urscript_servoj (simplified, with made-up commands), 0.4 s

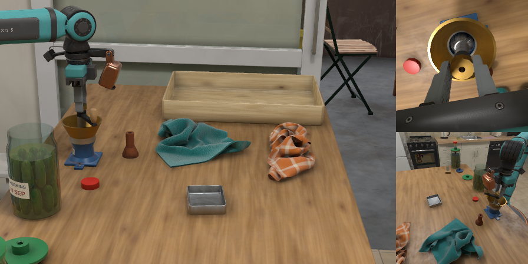R joints -47 -26 119 0 86 35, 290 242 163, 0 0 -100, -19 98 0, 30. Camera 1017 -1317 767, -23 90 -37, 97 25 1
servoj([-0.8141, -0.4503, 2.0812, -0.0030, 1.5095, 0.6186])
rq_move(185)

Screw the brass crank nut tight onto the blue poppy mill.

servoj([-0.8141, -0.4489, 2.0820, -0.0016, 1.5101, 1.5323])
rq_move(252)
